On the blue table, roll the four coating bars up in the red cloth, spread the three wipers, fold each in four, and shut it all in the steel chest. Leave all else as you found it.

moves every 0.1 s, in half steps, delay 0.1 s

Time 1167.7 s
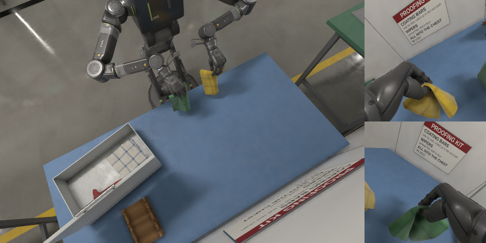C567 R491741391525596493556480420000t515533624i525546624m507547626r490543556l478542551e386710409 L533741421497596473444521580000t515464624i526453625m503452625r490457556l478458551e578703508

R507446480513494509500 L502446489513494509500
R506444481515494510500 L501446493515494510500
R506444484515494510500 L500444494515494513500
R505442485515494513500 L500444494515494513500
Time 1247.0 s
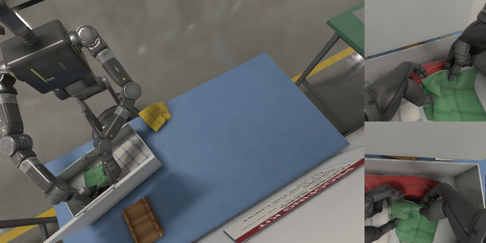C567 R373779273515580559524555420000t514533625i524549625m506548626r490542558l478541553e301715317 L387781286464588470436500577054t515488625i524419625m506419625r490460566l479461560e421734392

hold
hold
hold
L502496504
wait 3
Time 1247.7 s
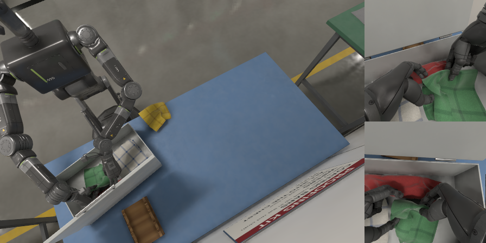C567 R373779273515580559524555420000t514533625i524549625m506548626r490542558l478541553e301715317 L388781286464589470436500577054t515488625i524419625m506419625r490460566l479461560e422734393

L499502504495498496500t500497500i500501500m500501500
L498508506491498492500t500492499i500504500m500503499r500500498l500500499
L495512509488500492500t500497500i500501500m500501500r499500500l500501500
L496510507488500492500t500494500i500503500m500503500r500500499l500500499
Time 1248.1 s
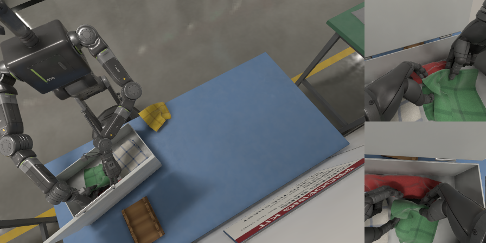C567 R373779273515580559524555420000t514533625i524549625m506548626r490542558l478541553e301715317 L388782286467588467436505576047t515483624i524421625m506421625r490460565l479461559e421736394

L498506506t500497500i500504500m500504500r500500501l500500501
L498504506500500500500t500496500i500505500m500505500
L497502503503502503500i500505500m500505500
L499504504505500504500t500501500i500501500m500500501
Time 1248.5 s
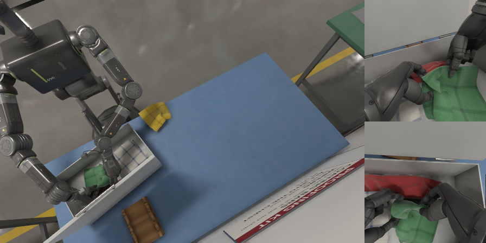C567 R373779273515580559524555420000t514533625i524549625m506548626r490542558l478541553e301715317 L387784287469588464436509576039t515479624i524425625m506425625r490460566l478461560e421738395

L499504504505500504500t500493499i500503500m500503500r500500499l501500499
L499502504503500503500t501486497i499506499m500506498r500500497l501500497
L499500502503500503500t501483496i499508498m500508497
L500500500503500503500t501487497i499508499m500507498r500500497l501500497
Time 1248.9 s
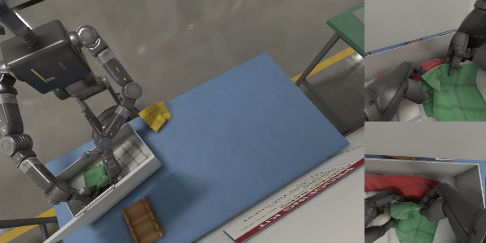C567 R373779273515580559524555420000t514533625i524549625m506548626r490542558l478541553e301715317 L387785288467588466436505577024t516469623i523431625m506431624r490460564l479461558e420738395

L502500501503500503500t500492498m500505499r500500497l501500497
L500502503505500504500t500495499i500504500m500504500r500500497
L500502503505500504500t499511504i501497502m500497503r500500504l499500504
L500500500503500503500t499508504i501500501m500500502
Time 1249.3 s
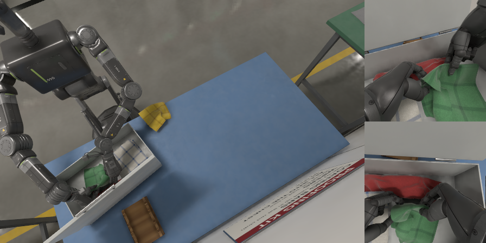C567 R373779273515580559524555420000t514533625i524549625m506548626r490542558l478541553e301715317 L387786288465588469436501577007t516459620i523438624m506437623r490460561l479461555e420737394

L502498501503500503500t499505503i501502501m500502502
L500498503t500498501i500505500m500504500
L500498503502500501500t500496500i500505500m500505500
L500498503502500501500t500496500i500505500m500505500
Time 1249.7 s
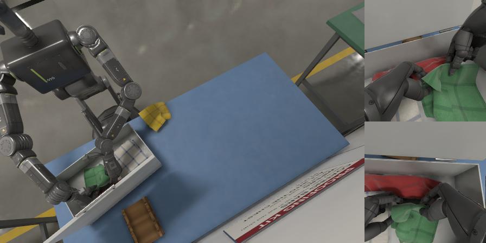C567 R373779273515580559524555420000t514533625i524549625m506548626r490542558l478541553e301715317 L387786287463588470436499577012t515466624i524439626m506438625r490460566l478461560e420737394

L500498500502500501500t500496500i500505500m500505500
L500498500502500501500t500497500i500505500m500505500
L499498502502500501500t500496500i500506500m500505500
L500496503502500501500t500496500i500506500m500505500
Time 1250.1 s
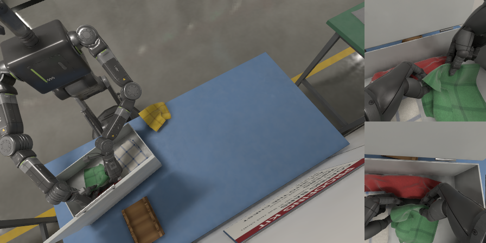C567 R373779273515580559524555420000t514533625i524549625m506548626r490542558l478541553e301715317 L387786287463588472436497577002t515462624i524445626m506444625r490460566l478461560e420736393

Lt500495500i500507499m500506500
Lt500493499i499507498m500507499
Lt500494498i499505498m499504498
Lt501486495i497508497m499506496r500500499l501500499
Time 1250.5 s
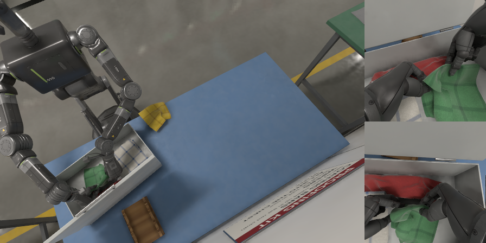C567 R373779273515580559524555420000t514533625i524549625m506548626r490542558l478541553e301715317 L387786287462588472436497577001t515464626i525448626m507447627r490460566l478461560e420736393

Lt501480493i497511496m499509495r500500497l501500497
Lt502477491i496512495m499511494
Lr500500497l501500497
Lr500500497
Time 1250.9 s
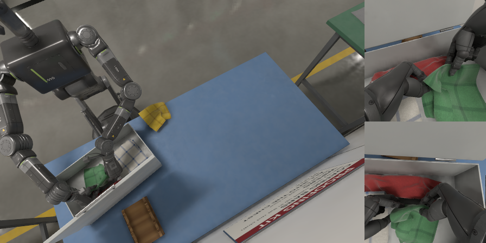C567 R373779273515580559524555420000t514533625i524549625m506548626r490542558l478541553e301715317 L387786287462588472436497577000t515463625i525449626m507447626r490460563l479461557e420736393

Lt502477492r500500497l501500498
Lr500500497l500500498
R496486507497496500500 L496488507l500500498
R492474512496492499500 L492476512r500499497l500500498
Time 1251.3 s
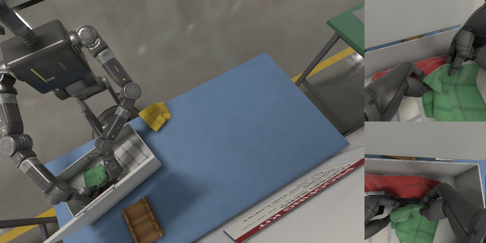C567 R373779273515580559524555420000t514533625i524549625m506548626r490542558l478541553e300715317 L387786287462588472436497577000t515462625i525448626m507447627r491460559l479461554e420736393

R490466515494488498500 L491468513l500499498
R488466516494488498500 L491466513e513486500
R490468515494488498500 L491468513r499499499l500499499
R491468513494488498500 L491468513l500499499
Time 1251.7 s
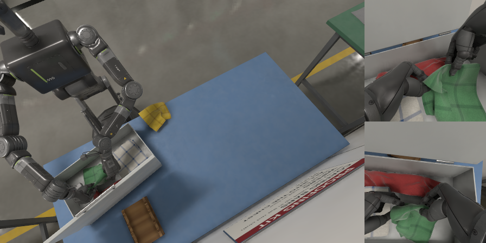C567 R371773275512582556531551420000t514533625i524549625m506548626r490542558l478541553e293714315 L385780290462588472436497576000t515462625i525448626m507447627r491459557l479460552e423734394

R490468515494488498500 L490470515r499499499
R488466516494488498500 L490466515r500498499l500499499
R487464518497488497500e472484492 L488466516
R489462519497490497500 L487464518
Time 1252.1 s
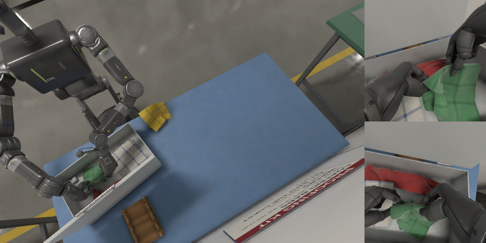C567 R369767278508584553538547420000t514533625i524549625m506548626r490542558l478541553e287713313 L383774292462588472436497576000t515462625i525448626m507447627r490458556l478458551e425733395

R486462519497490497500 L487462518
R486462519497490497500 L487462518
R486460519496490499500 L487462518
R486460519496490499500 L487462518
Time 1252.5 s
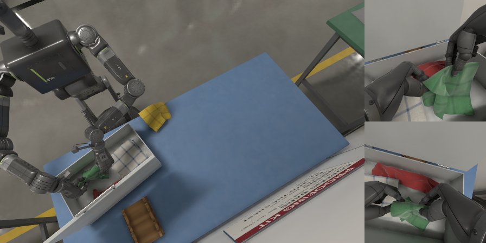C567 R366760281506585552545544422000t514533625i524549625m506548626r490542558l478541553e281710312 L380766296462588472436497577000t515462625i525448626m507447627r490457556l478458551e426732395

R487462521497490497500 L489462519e508484497
R486464519497490497500 L489464519
R487464518497492497500 L488466516
R488466516497494497500 L490468515
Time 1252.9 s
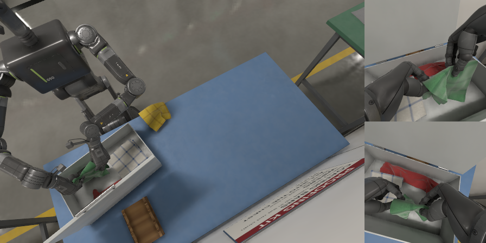C567 R363752285504587550551541424000t514533625i524549625m506548626r490542558l478541553e276708312 L378759299462588472436497576000t515462625i525448626m507447627r490457556l478458551e428729394

R491468516 L490468515
R491470516498496499500 L490470515
R491470516498496499500 L490470515
R490470515498496499500 L491470513
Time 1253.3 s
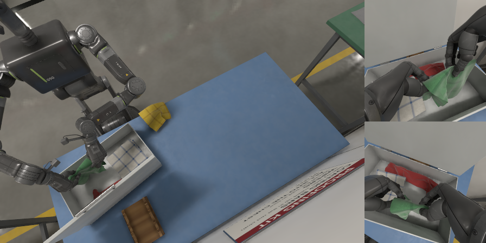C567 R361746287504588548554539425000t514533625i524549625m506548626r490542558l478541553e272706311 L376753302462588472436497576000t515462625i525448626m507447627r490457556l478458551e428728394

R490470515498496499500 L491470513
R491472513 L491472513
R494480510 L494480510
R498490506500498500500
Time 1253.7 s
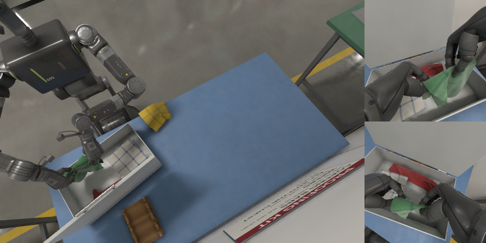C567 R359741290504588548556538426000t514533625i524549625m506548626r490542558l478541553e270704311 L374748304462588472436497577000t515462625i525448626m507447627r490457556l478458551e428726393

hold
hold
hold
L502498504
